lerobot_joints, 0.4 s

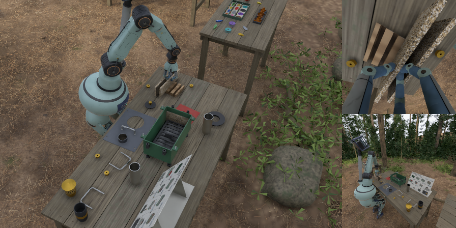R joints -44 17 124 -8 34 -123, 243 274 90, -7 1 -100, -99 11 7, 5, tips 0 -17 146, 7 5 144, -3 5 145. Torso joints 167. Base. Camera 953 -1382 1575, -27 65 -71, 90 42 5
{"j1.pos": -43.8, "j2.pos": 16.8, "j3.pos": 124.0, "j4.pos": -8.1, "j5.pos": 33.9, "j6.pos": -123.2, "grip.pos": 3, "thumb_x.pos": 0.0, "thumb_y.pos": -16.8, "thumb_z.pos": 145.8, "index_x.pos": 6.8, "index_y.pos": 4.9, "index_z.pos": 143.5, "middle_x.pos": -3.2, "middle_y.pos": 4.8, "middle_z.pos": 145.0, "t1.pos": 167.0, "forward.pos": 0.0, "left.pos": 0.0, "turn_left.pos": 0.0}

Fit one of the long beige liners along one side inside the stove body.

{"j1.pos": -44.8, "j2.pos": 10.4, "j3.pos": 122.0, "j4.pos": -6.8, "j5.pos": 42.4, "j6.pos": -124.0, "grip.pos": 20, "thumb_x.pos": 0.0, "thumb_y.pos": 11.8, "thumb_z.pos": 127.8, "index_x.pos": -21.9, "index_y.pos": -12.2, "index_z.pos": 117.6, "middle_x.pos": 26.4, "middle_y.pos": -15.2, "middle_z.pos": 114.5, "t1.pos": 167.1, "forward.pos": -0.1, "left.pos": -0.2, "turn_left.pos": 0.0}
